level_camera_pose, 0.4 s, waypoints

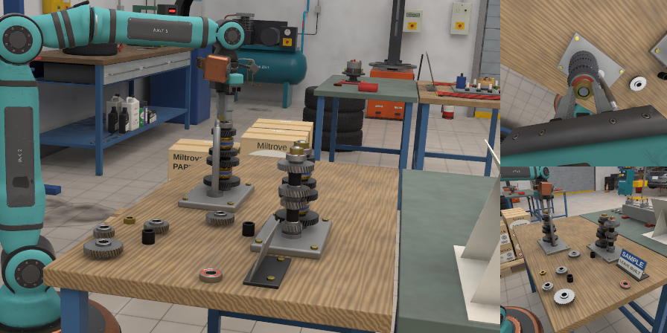R -58 301 1910, 0 100 0, 57 0 -82, 31. Base. Camera 536, 1 23 97, 100 -5 0
R485575728500600500557500418031 B500500500

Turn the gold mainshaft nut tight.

R486575728500600500552500415019
